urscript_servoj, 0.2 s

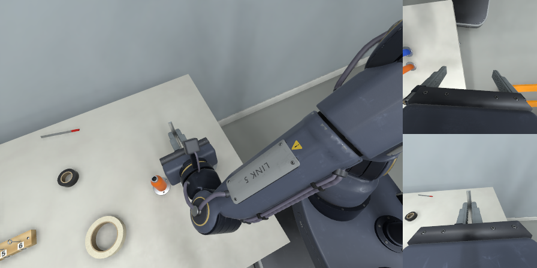R joints -37 32 -33 109 -79 75 -48, 469 -354 231, 20 -91 -36, -98 -21 0, 9. L joints -35 26 -6 85 -15 80 33, 442 58 257, 0 0 -100, 0 100 0, 110. Torso joints 474. Base. Camera 444 -121 655, -8 -46 -88, -97 25 -4
servoj([-0.6534, 0.5632, -0.5679, 1.9075, -1.3814, 1.3061, -0.8327]) # right
rq_move(235) # right
servoj([-0.6022, 0.4581, -0.1023, 1.4789, -0.2643, 1.3883, 0.5787]) # left
rq_move(0) # left
set_torso([0.474])
set_base([0.000, 0.000, 0.0000])

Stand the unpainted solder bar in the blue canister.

servoj([-0.7282, 0.6105, -0.5661, 1.9938, -1.4922, 1.3417, -0.7146]) # right
rq_move(238) # right
set_base([0.000, 0.000, 0.0006])
